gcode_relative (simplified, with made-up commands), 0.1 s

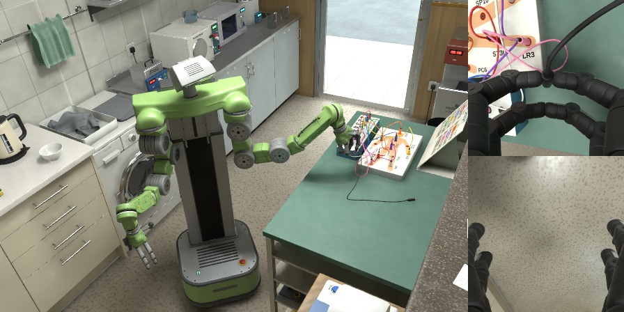R 397 -343 750, -2 3 -100, 87 48 0, 126, tips 18 -74 147, 18 74 147, -18 74 147, -18 -74 147. L 223 703 937, 3 44 -90, 56 -75 -35, 7, tips 18 12 130, 18 -11 131, -18 -6 130, -18 6 129. Base. Camera 1724 -97 2111, -81 12 -57, 21 97 -9

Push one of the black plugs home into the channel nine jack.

T1 G91 G1 X-0.1 Y-0.4 Z-0.1
T2 G91 G1 X-0.2 Y-0.4 Z0.3 A0.0 B0.0 C0.0 S0.0
M100 (base) 7.4 -7.8 1.1
